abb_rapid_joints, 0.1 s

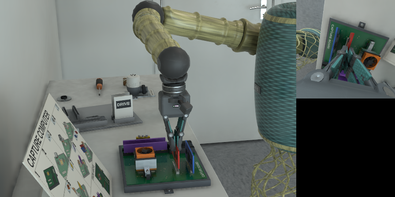R joints 106 -5 84 92 -74 -82 5, 560 336 99, 0 0 -100, 100 -1 0, 3. Torso joints 521. Camera 766 1522 626, -11 -94 -31, -99 12 -3
MoveAbsJ [105.9,-4.7,83.8,92.4,-74.4,-82.0,5.5], vmax, fine, tool0;
g_MoveTo 3.1;
Set_torso [520.5];

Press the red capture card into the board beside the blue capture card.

MoveAbsJ [105.8,-4.8,83.6,92.3,-74.5,-81.7,5.4], vmax, fine, tool0;
g_MoveTo 0.0;
